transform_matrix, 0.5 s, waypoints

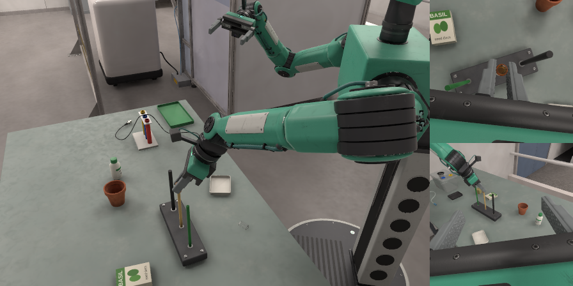R 544 -127 1226, 29 94 -17, 95 -26 18, 110. L 590 383 980, 55 7 -83, 11 -99 0, 15. Camera 375 1028 1569, 15 -82 -56, -98 -18 0
right matrix: -0.123 0.949 0.292 0.544 0.216 -0.261 0.941 -0.127 0.969 0.179 -0.172 1.226; gripper: 0.110
left matrix: 0.828 0.111 0.550 0.590 0.090 -0.994 0.066 0.383 0.554 -0.005 -0.832 0.980; gripper: 0.015

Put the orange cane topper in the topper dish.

right matrix: -0.124 0.948 0.292 0.543 0.215 -0.262 0.941 -0.127 0.969 0.180 -0.171 1.226
left matrix: 0.833 0.011 0.553 0.577 0.008 -1.000 0.008 0.350 0.553 -0.003 -0.833 1.023; gripper: 0.000
